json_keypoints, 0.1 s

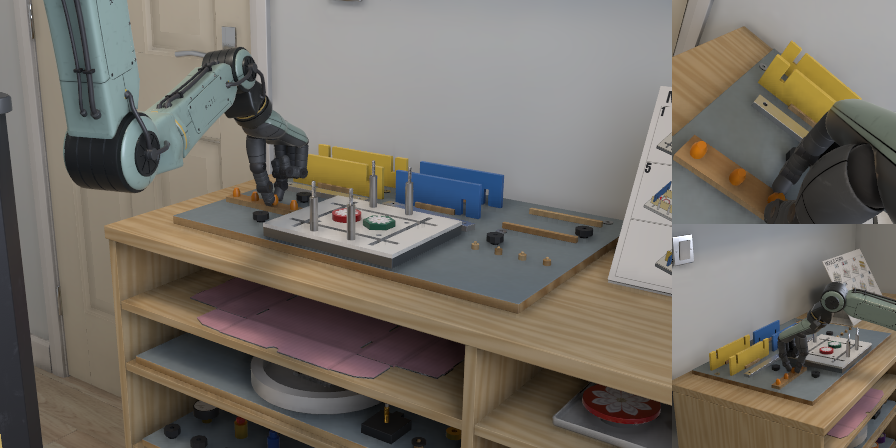R 542 225 46, 0 0 -100, 98 19 0, 0, tips 19 43 149, 22 70 150, 8 52 85, -13 48 75. Base. Camera -442 -1012 495, 64 70 -31, 74 -68 0
{"arm": {"points": [541.7, 225.2, 165.7, 532.3, 223.3, 45.7, 552.0, 227.0, 45.8], "thumb": [19.1, 42.9, 148.5], "index": [22.1, 70.1, 150.0], "middle": [7.9, 52.4, 84.8], "ring": [-13.3, 48.2, 75.2]}, "base": [0.0, 0.0, 0.000]}

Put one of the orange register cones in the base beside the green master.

{"arm": {"points": [542.7, 222.6, 178.6, 533.2, 220.8, 58.6, 552.9, 224.2, 58.7], "thumb": [20.5, 52.6, 146.2], "index": [23.3, 61.2, 147.3], "middle": [8.0, 52.4, 80.8], "ring": [-13.3, 48.2, 72.8]}}
